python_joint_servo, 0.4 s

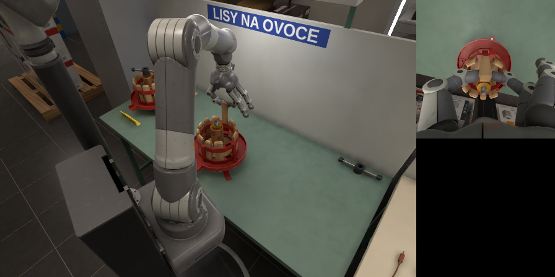R joints -44 20 -6 99 -18 72 80, 475 332 268, 0 -1 -100, 46 -89 1, 21, tips 0 -24 158, 30 109 168, 0 20 160, -30 110 168. Torso joints 725. Base. Camera -43 -370 926, 36 61 -70, 82 -57 -7
arm.servo_j([-0.763, 0.350, -0.104, 1.728, -0.315, 1.257, 1.394])
arm.gripper.move(0.021)
arm.move_thumb(0.000, -0.024, 0.158)
arm.move_index(0.030, 0.109, 0.168)
arm.move_middle(0.000, 0.020, 0.160)
arm.move_ring(-0.030, 0.110, 0.168)
torso.move(0.725)
base.move(0.000, 0.000, 0.000)

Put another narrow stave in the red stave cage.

arm.servo_j([-0.760, 0.377, -0.102, 1.757, -0.289, 1.190, 1.413])
arm.gripper.move(0.006)
arm.move_thumb(0.000, -0.019, 0.155)
arm.move_middle(0.000, 0.011, 0.156)
arm.move_ring(-0.030, 0.109, 0.169)
